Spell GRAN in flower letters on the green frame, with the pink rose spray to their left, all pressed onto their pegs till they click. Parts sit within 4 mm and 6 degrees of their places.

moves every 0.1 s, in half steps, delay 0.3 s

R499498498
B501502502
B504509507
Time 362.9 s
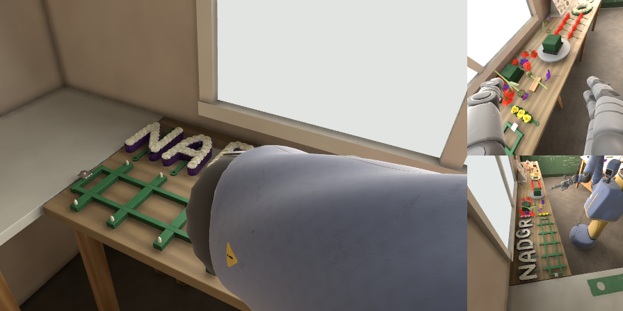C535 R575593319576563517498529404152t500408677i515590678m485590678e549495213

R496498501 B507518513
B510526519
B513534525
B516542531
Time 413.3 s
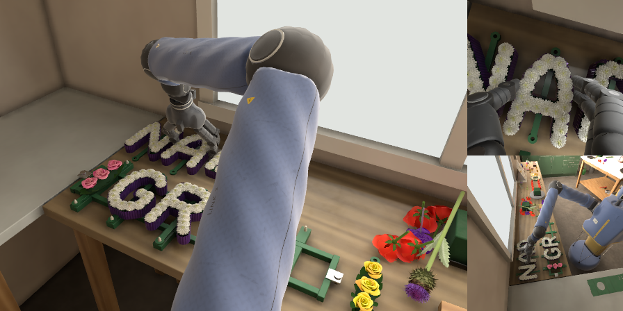C535 R473659494509594534596501473092t500444677i515557678m485560678e521549373

R529450421
R534470408
R536486404
R535494402
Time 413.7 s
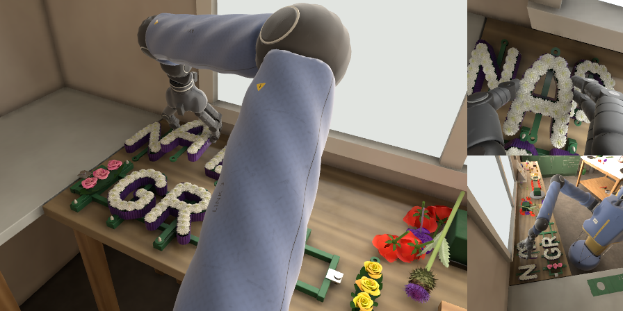C535 R475645487509593535596501473092t500444677i515557678m485560678e525540366

R535498402
R534498401e567488443
R535498400e566490441
R537498401e568494440
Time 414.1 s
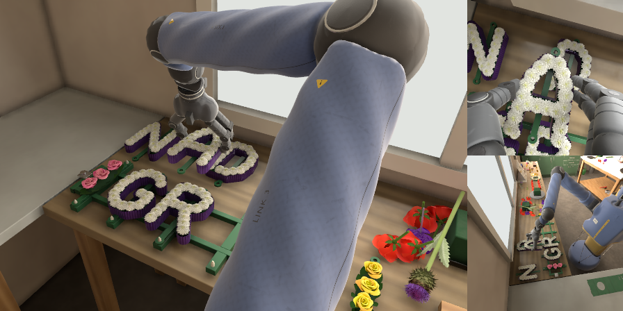C535 R485641464509593535596501473092t500444677i515557678m485560678e545533349

R535498402498500501500e567498439
R535500402e564500435
R537500401e561504435
R537502401e561508435
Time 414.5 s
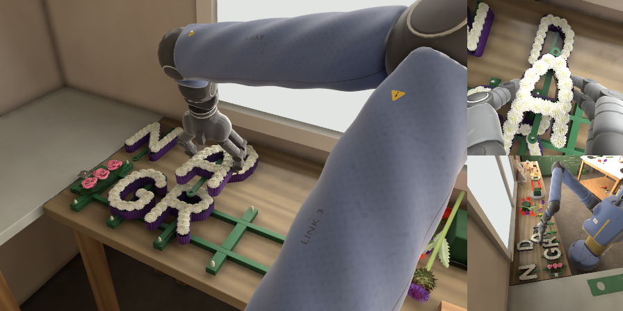C535 R492641445509593535596501473092t500444677i515557678m485560678e556531338

R533506404e558512437
R528518417e551516451
R523532433e541522468
R513538463e526522491
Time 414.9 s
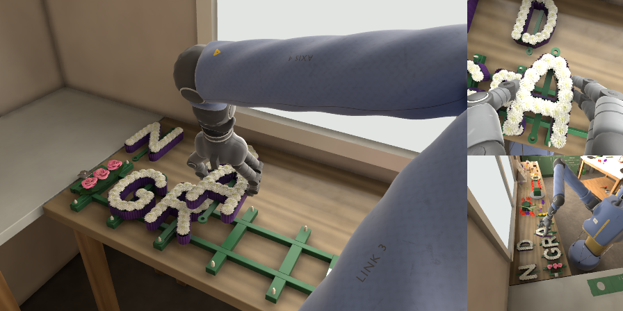C535 R500641424509593536596501473092t500444677i515557678m485560678e570531323

R503536488497500500500e512520509
R496520498
hold
hold
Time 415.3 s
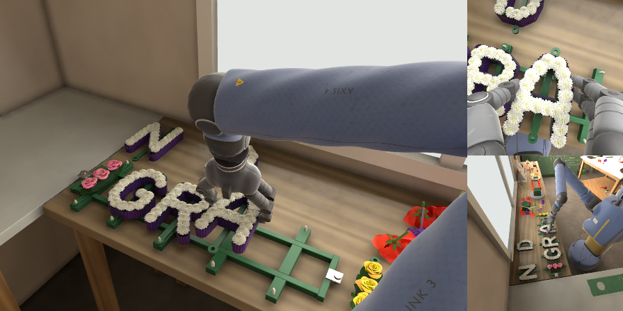C535 R506648410509593536596501473092t500444677i515557678m485560678e578534315

hold
hold
hold
hold
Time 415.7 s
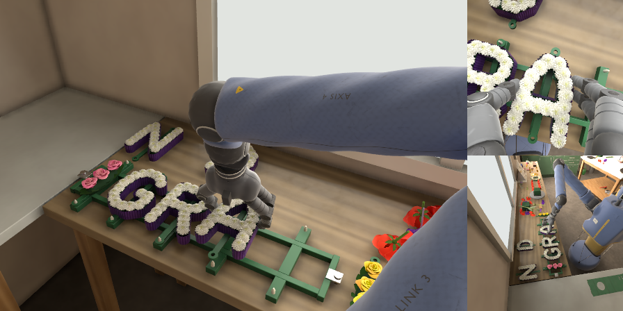C535 R506651410509593535596501473092t500444677i515557678m485560678e578535316

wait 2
R498502497t500528496i500479498m500480499
R496506498498500501500i500478498m500479499
R496512498
R498516497t500528496i500478499
